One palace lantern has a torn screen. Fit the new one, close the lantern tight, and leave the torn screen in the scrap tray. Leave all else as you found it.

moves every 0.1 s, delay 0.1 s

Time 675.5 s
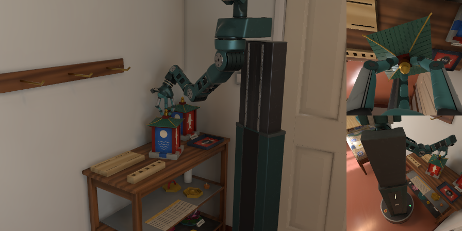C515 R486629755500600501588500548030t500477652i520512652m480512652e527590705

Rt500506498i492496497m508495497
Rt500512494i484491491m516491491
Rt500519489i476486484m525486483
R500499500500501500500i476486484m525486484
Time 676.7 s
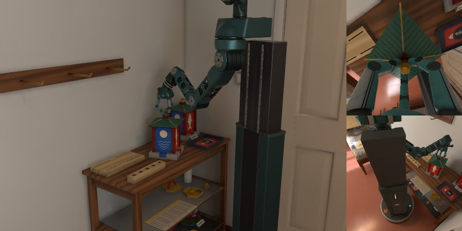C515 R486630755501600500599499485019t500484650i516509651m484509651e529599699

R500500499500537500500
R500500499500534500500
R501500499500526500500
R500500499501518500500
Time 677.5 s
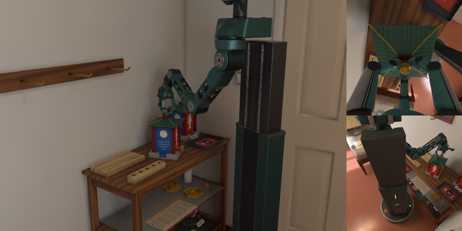C515 R486630755500600500570500429019t500484650i516509651m485509651e527604692

R500498499t500512494i481490489m518490490
R501497499500499500500t500504498i493496497m506497497
R501497499500494500500t500499500i501500500m499500500
R500498499500488500500t500499500
R500498499500479500500t500499500i501501500m499501500
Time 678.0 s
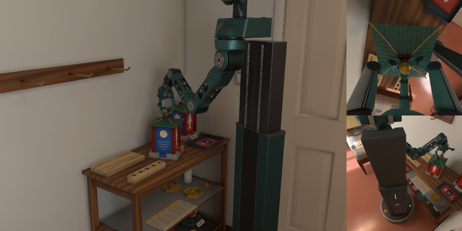C515 R486630755501600500574499433022t500482651i518510652m483510652e527603692

R501499499500470500500t500499499i501501499
R501500499500464501500t500499499m499501499
R500500500500461501500m499501500
R500500500500461500500
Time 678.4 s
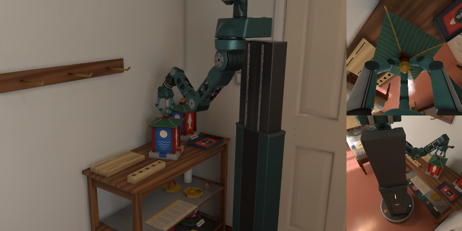C515 R486629754500600500596500472026t500480651i520511651m482510651e529601696

R500500500500461500500
R500500500500462500500
R500499500500465500500
R500500500499474500500
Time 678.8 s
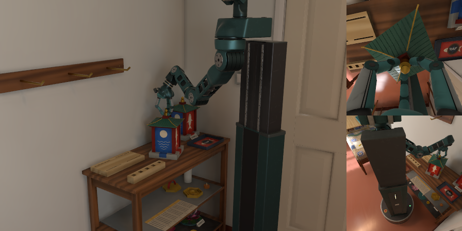C515 R486629754500600501596500528026t500480650i520511651m481511651e529595702

R500500500499484501500
R500500499500492500500
R500499499500497500500
Rt500498501i500500501m499501500
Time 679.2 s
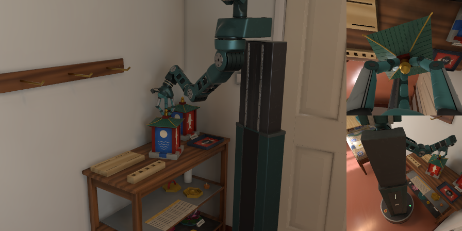C515 R486629754500600500588500548026t500480650i520511651m481511651e527591705

hold
Rt500498502i503502501m500500501
Rt500505501m506497501
Rt500501500i499499499m501500500
Rt500507497i488493496m509495496
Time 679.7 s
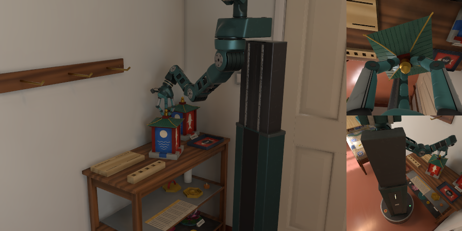C515 R486629754500600500588500548027t500480652i522513652m483510652e527590705

Rt500503500i496498500m501500500
Rt500502501i500500501m499501501
R500500500t500504498i494497497m508496496
Rt500511493i483490490m519489489
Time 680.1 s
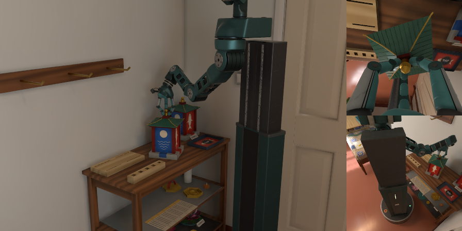C515 R486629754500600500588500548024t500482652i520511652m483510652e527590705

R500501500500501500500t500518489i475486484m526485482
R500500500500506500500t500511494i483490491m518490490
R500500500500513500500t500510496i484491492m516491491
R501500500501523500500t500509496
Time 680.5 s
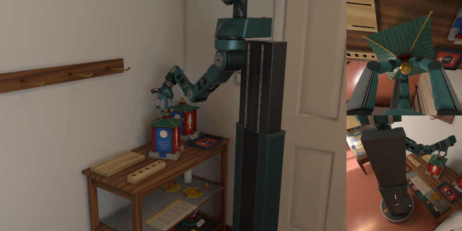C515 R486630754500600499590500543019t500484650i518510651m485509651e528591705

R501501500501531500500
R500501500500536500500t500510495
R501501500500537500500t500512494i482490490m518490489
R501501500500538500500t500514493i479488488m520489487
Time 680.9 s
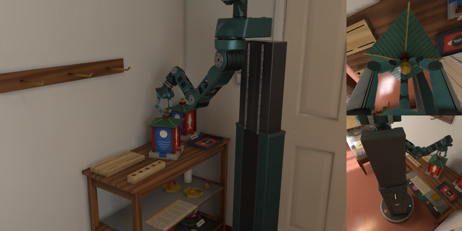C515 R486630754500600500600500498020t500484650i518510651m485508651e529597700

R501501500500538500500t500516492i477487486m523487485
R501500499500537500500
R501500499500534499500m522488486
R502500499500527499500
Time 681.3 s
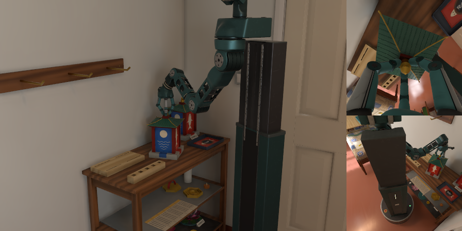C515 R485630755499600500585501447019t500484650i518510651m486508651e529603694

R502500499500518500500
R502500499500509500500
hold
R502500498499500499500
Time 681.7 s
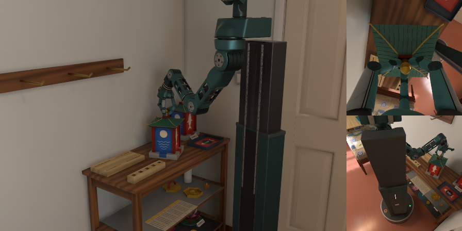C515 R485630755499600501570501429019t500484650i518510651m486508651e528604691

hold
hold
R502499498t500512494i482490490m517491490
R502498498t500504498i494496497m506497497
R502498499500494499500t500499500i501500500m499500500
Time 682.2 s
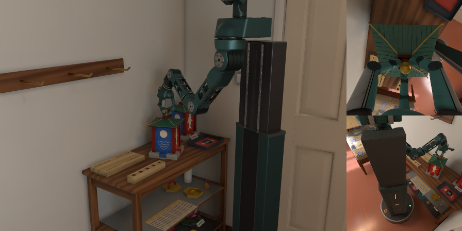C515 R485630755499600500570501429019t500484650i518510651m486508651e527604691

R502498499500487499500t500499500
R502498499499478500500t500499500i501501500m499501500
R501499499499469500500t500499500i501501500
R501499500500463500500t500500499
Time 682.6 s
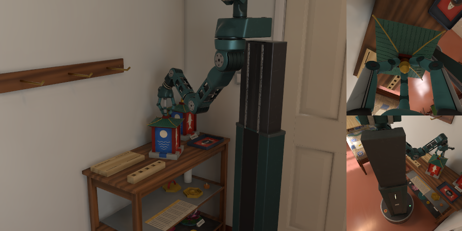C515 R486630754500600500585500447024t500480651i519511651m484509651e528603693

R500500500500461500500m499500499
R500500500500461500500
R500500500500461500500t500501499i498499499
R501499501500463500500
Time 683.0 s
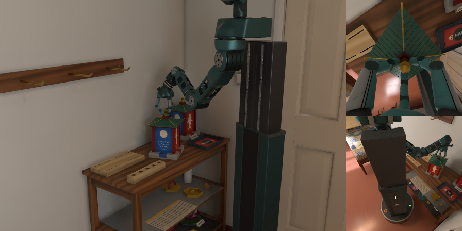C515 R486630754500600500600500501025t500480651i520512651m483510651e529599699

R500499501500466500500i498499500
R500500500499474500500
R500500500499483500500
R500500500500492500500t500500501
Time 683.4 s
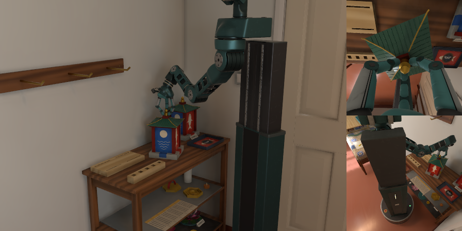C515 R486630755500600500590500544025t500480650i519511651m482510651e528592704

hold
Rm501499500
R500500499500500500500
Rt500500501i502501501m499501502
R500500500t500502501m504498502
Rm506497501
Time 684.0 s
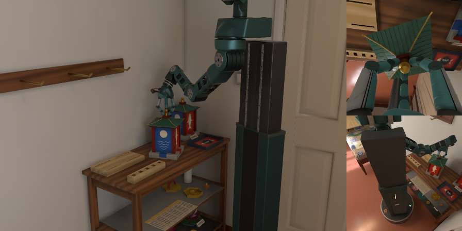C515 R486629754500600500588500548025t500480651i519511651m482510651e527591705

Rt500504500m504498500
Rt500501500i499500500m502499499
Rt500508496i489494495m511494493
Rt500515492i480488489m521488487
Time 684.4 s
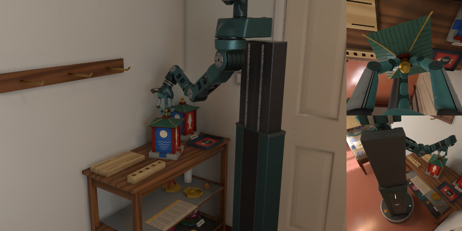C515 R486629754500600500588500548024t500481653i520512652m484509653e527590705

Rt500517491i479488488m523487485
R500499500500501500500t500513493i484491491m518489489
R500499500500506500500t500514493i484490491m519489488
R500500500500512500500t500513493i485491492m518490489
